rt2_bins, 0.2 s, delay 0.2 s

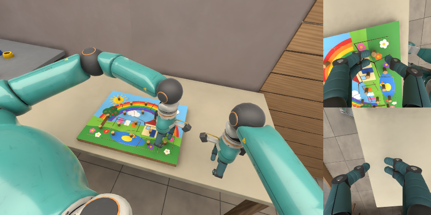R 438 -364 830, -1 0 -100, 97 26 -1, 31, tips 0 -25 145, 12 23 147, -12 24 147. L 421 -166 820, 0 0 -100, -100 -9 0, 31, tips 0 26 146, 12 -23 146, -12 -23 146. Base. Camera 124 -325 1325, 61 37 -70, 57 -82 6

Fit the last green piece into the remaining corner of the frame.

0 128 128 128 128 128 128 192 128 128 128 128 128 128 128 128 128 102 134 141 128 128 128 193 128 128 128 128 128 128 128 128 128 128 128 128
